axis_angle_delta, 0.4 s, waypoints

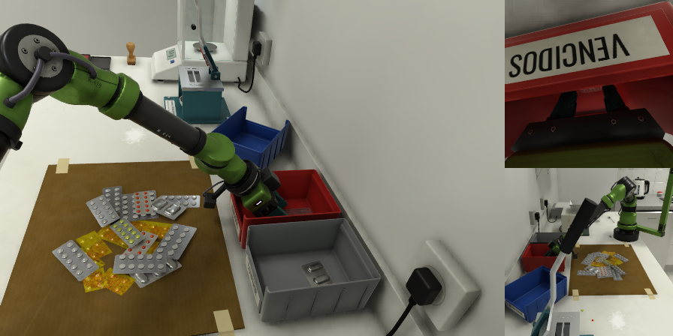R 585 -98 22, 50 -50 -71, 71 71 0, 48. Camera 27 -295 539, 73 37 -58, 52 -84 12

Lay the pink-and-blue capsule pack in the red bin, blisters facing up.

position: -1.1 1.1 6.0; rotation: 0.56 0.81 0.18 0.1; gripper: 4.7
